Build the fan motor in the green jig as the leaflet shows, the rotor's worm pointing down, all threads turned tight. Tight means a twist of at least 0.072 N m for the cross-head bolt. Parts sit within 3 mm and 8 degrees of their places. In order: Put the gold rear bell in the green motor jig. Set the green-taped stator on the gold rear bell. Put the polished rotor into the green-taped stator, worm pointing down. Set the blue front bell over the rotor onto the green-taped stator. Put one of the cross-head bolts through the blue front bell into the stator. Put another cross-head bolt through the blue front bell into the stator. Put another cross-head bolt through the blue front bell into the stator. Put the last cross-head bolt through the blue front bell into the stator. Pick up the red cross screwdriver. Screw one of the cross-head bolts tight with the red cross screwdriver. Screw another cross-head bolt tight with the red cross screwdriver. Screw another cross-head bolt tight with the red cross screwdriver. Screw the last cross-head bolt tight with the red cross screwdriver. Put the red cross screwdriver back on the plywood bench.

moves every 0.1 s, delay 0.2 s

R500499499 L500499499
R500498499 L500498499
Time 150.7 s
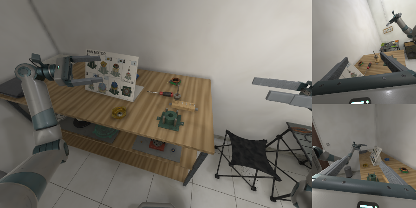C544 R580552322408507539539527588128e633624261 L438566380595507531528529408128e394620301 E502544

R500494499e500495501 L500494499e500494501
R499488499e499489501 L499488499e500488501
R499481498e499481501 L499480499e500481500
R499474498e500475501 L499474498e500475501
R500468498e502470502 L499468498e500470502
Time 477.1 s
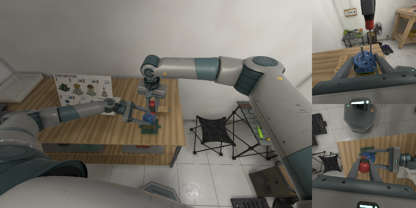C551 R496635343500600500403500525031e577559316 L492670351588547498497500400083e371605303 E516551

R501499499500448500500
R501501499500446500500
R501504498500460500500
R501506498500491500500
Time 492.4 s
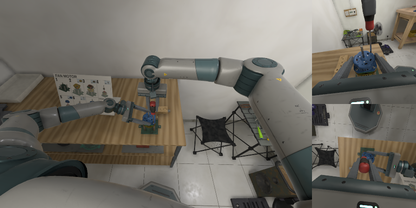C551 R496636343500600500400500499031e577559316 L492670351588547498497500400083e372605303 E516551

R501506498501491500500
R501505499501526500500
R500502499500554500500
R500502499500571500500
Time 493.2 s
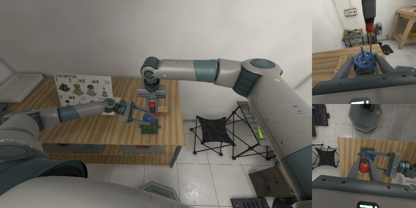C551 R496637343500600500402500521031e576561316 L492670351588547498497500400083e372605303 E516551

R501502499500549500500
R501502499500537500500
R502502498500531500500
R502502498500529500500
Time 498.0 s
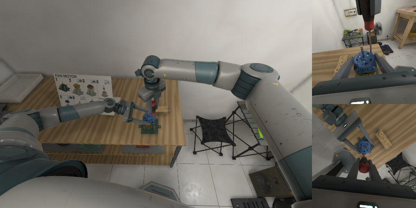C551 R496636344500600500569500572031e577564316 L492670351588547498497500400083e371605303 E516551

R500498498500419500500
R501499498500419500500
R501499498500423500500
R501499498500437500500
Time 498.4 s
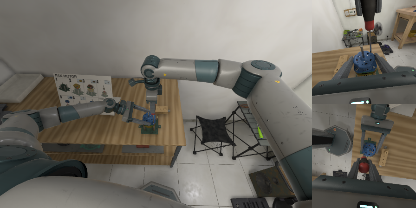C551 R496636344500600500481500598031e577561316 L492670351588547498497500400083e371605303 E516551

R501499498500452500500
R501499498500464500500
R501499498500469500500
R501499498500472500500
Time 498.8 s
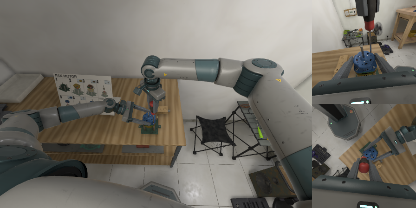C551 R496636343500600500433500574031e577560316 L492670351588547497497500400083e371605303 E516551

R501499498500473500500
R501499498500473500500
R501498498500473500500
R501498498500473500500
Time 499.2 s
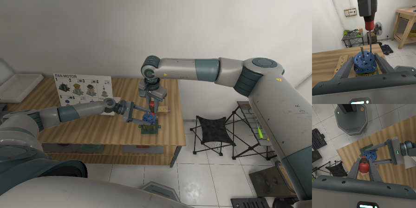C551 R496636343500600500412500548031e577560316 L492670351588547498497500400083e371605303 E516551

R501499498500473500500
R501499498500473500500
R501499499500473500500
R501499499500463500500
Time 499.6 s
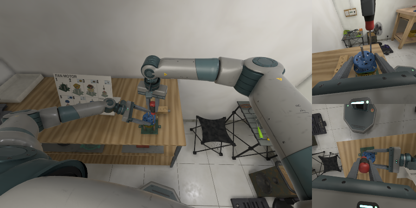C551 R496636343500600500402500521031e577559316 L492670351588547498497500400083e371605303 E516551

R501499498500448500500
R501501498500446500500
R501504498500460500500
R501506499501491500500
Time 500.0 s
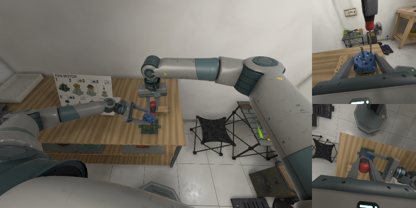C551 R496636343500600500401500484031e577559316 L492670351588547498497500400083e371605303 E516551

R500504499501526500500
R500502499500554500500
R500502499500571500500
R501502499500578500500
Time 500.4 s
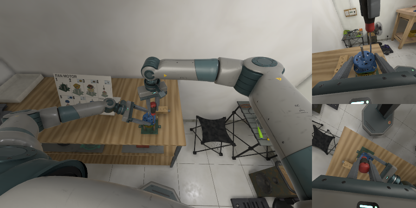C551 R496637343500600500402500482031e577559316 L492670351588547498497500400083e372605303 E516551

R501502499500581500500
R501502499500577500500
R501502499500564500500
R501502499500548500500
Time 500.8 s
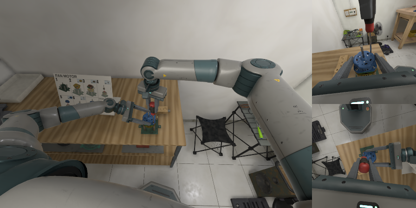C551 R496637344500600500419500559031e576561316 L492670351588547498497500400083e372605303 E516551

R501502499500537500500
R501502498500531500500
R502502498500529500500
R502502498500528500500
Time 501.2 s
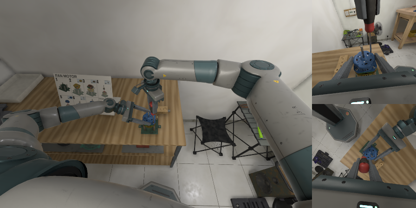C551 R496637344500600500453500588031e576562316 L492670351588547498497500400083e372605303 E516551

R502502498500528500500
R501502499500528500500
R501502498500528500500
R501502499500528500500
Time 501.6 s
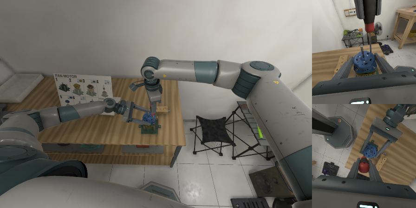C551 R496637344500600500477500597031e577562316 L492670351588547498497500400083e372605303 E516551

R501502498500528500500
R502502498500528500500
R502502498500537500500
R502502499500552500500
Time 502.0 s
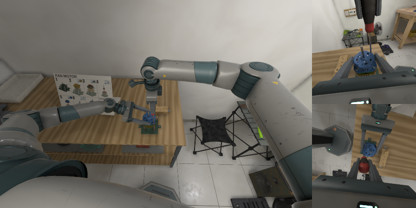C551 R496637344500600500509500600031e576563316 L492670351588547498497500400083e372605303 E516551

R502502499500567500500
R502502499500576500500
R502502498500580500500
R502502498500581500500
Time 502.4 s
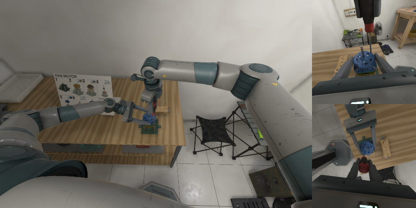C551 R496637344500600500562500578031e577565316 L492670351588547498497500400083e372605303 E516551

R502502498500582500500
R502502498500582501500
R502502498500582501500
R502502497500582501500
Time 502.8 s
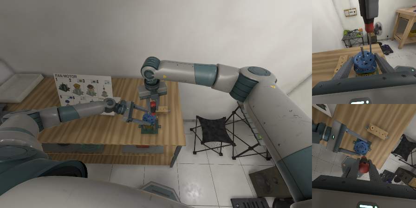C551 R497637344501600500600499506031e577567316 L492670351588547498497500400083e372605303 E516551

R501502497500582500500
R501502497500583500500
R501502498499579500500
R501502498500559501500
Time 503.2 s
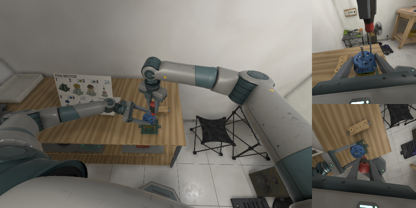C551 R497637344500600500571500430031e577571315 L492670351588547498497500400083e371605303 E516551

R501502498500536501500
hold
hold
hold
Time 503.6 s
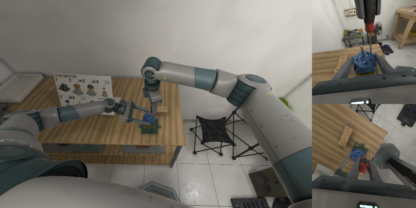C551 R497637344500600500530500405031e577573315 L492670351588547498497500400083e371605303 E516551

hold
R500498498500502500500
R500495498500500500500
R500494499500480500500
R501494499500456500500
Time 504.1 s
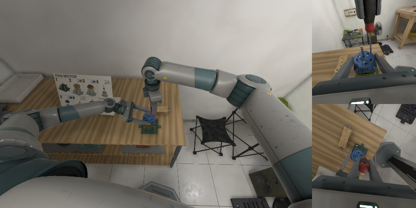C551 R497637344500600500526500404031e577573315 L492670352588547498497500400083e371605303 E516551

R501496499500435500500
R501497499500425500500
R501498499500421500500
R500498500500419500500
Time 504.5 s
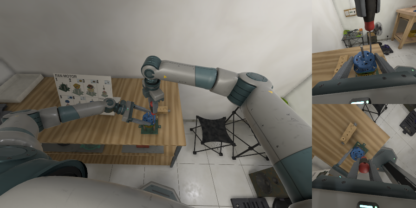C551 R497636343500600500556500417031e577571315 L492670351588547497497500400083e371605303 E516551

R500499499500419500500
R500499499500418500500
R500499499500419500500
R501499499500418500500
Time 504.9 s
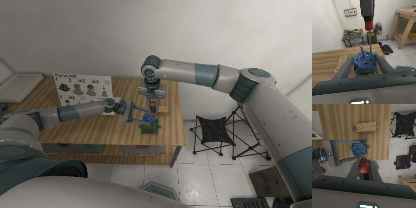C551 R497636344500600500599500485031e577567315 L492670351588547497497500400083e371605303 E516551

R500498498500419500500
R500499498500418500500
R500499498500418500500
R500499498500418500500
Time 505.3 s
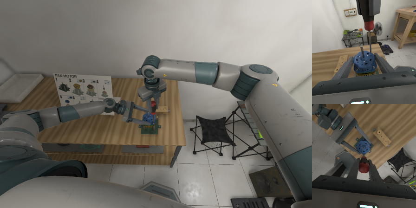C551 R497636344500600500577499564031e577565316 L492670351588547498497500400083e371605303 E516551

R500498498500419500500
R500498498499419500500
R501499498499423500500
R501499498500437500500
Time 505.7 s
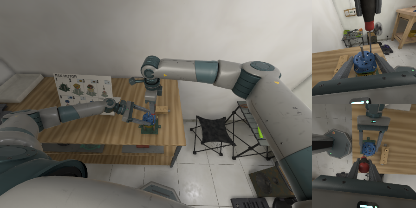C551 R496636344500600500502500600031e577562316 L492670351588547498497500400083e371605303 E516551

R501499498500452500500
R501499498500464500500
R501499498500470500500
R501499498500472500500
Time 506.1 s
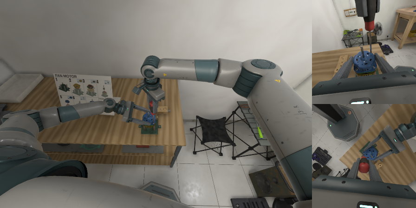C551 R496636343500600500436500577031e577561316 L492670351588547498497500400083e372605303 E516551

R501498499500473500500
R501498499500473500500
R501498499500473500500
R501499498500473500500
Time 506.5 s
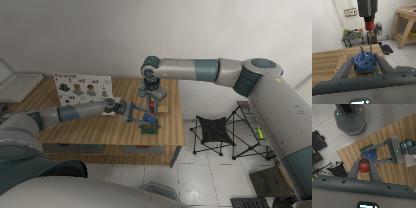C551 R496636343500600500416500554031e577560316 L492670351588547498497500400083e371605303 E516551

R501499498500473500500
R501499498500473500500
R501499498500473500500
R501499498500463500500
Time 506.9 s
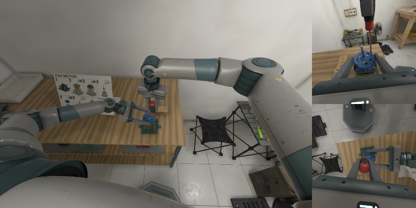C551 R496636343500600500404500528031e577560316 L492670351588547498497500400083e371605303 E516551

R501499498500448500500
R502501498500446500500
R502504498500460500500
R501506498500491500500
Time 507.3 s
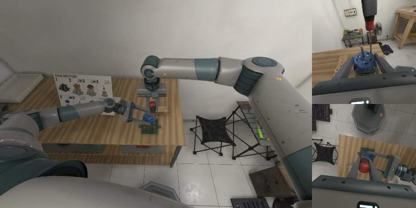C551 R496636343500600500400500492031e577559316 L492670351588547498497500400083e371605303 E516551

R500505499500526500500
R500503499500554500500
R500502499500570500500
R501502499500578500500
